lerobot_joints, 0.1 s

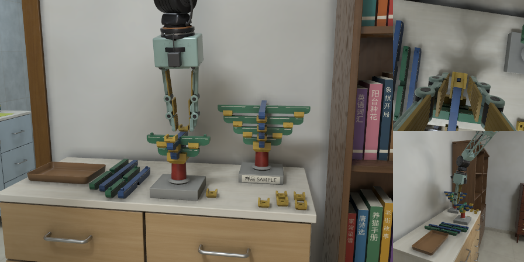R joints 29 40 87 6 44 -33, 836 -420 186, 17 -1 -99, 0 -100 1, 38. Torso joints 221. Camera -260 -678 378, 96 19 -19, 20 -98 -1
{"j1.pos": 29.1, "j2.pos": 40.2, "j3.pos": 86.9, "j4.pos": 6.2, "j5.pos": 44.2, "j6.pos": -33.4, "grip.pos": 21, "t1.pos": 221.2}

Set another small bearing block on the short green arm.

{"j1.pos": 29.1, "j2.pos": 39.9, "j3.pos": 86.7, "j4.pos": 6.2, "j5.pos": 44.7, "j6.pos": -33.3, "grip.pos": 21, "t1.pos": 221.2}
